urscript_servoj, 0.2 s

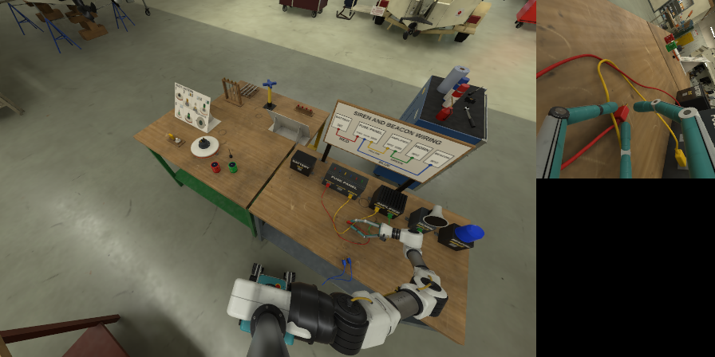R joints 43 64 -86 46 -12 77 109, 513 -424 34, 25 85 -47, 90 -1 44, 28, tips 0 -20 200, 18 10 199, -18 10 200. Torso joints 512. Base. Camera 42 2 1124, 52 13 -84, 22 -97 -1
servoj([0.7545, 1.1216, -1.5056, 0.8099, -0.2071, 1.3439, 1.9068])
rq_move(214)
set_thumb([0.000, -0.020, 0.200])
set_index([0.018, 0.010, 0.199])
set_middle([-0.018, 0.010, 0.200])
set_torso([0.512])
set_base([0.000, 0.000, 0.0000])

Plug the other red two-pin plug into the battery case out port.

servoj([0.7400, 1.0979, -1.5096, 0.7830, -0.1970, 1.3432, 1.8896])
rq_move(242)
set_thumb([0.000, -0.009, 0.200])
set_index([0.008, 0.004, 0.199])
set_middle([-0.008, 0.004, 0.200])
set_base([0.000, 0.000, 0.0001])
